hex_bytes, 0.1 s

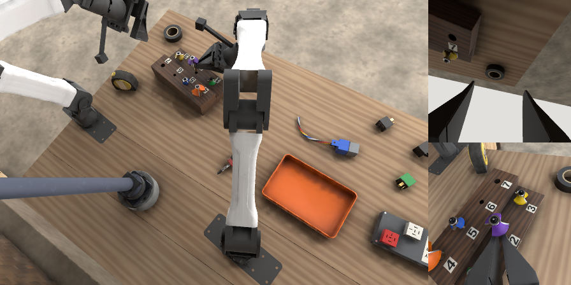R -122 706 544, -74 67 5, 7 0 100, 7. L -301 652 624, 34 84 43, -83 5 56, 75. Camera 775, -10 92 38, 99 10 0

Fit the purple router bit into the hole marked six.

8258037DE7EC7FF7E7F92800800800800800800000
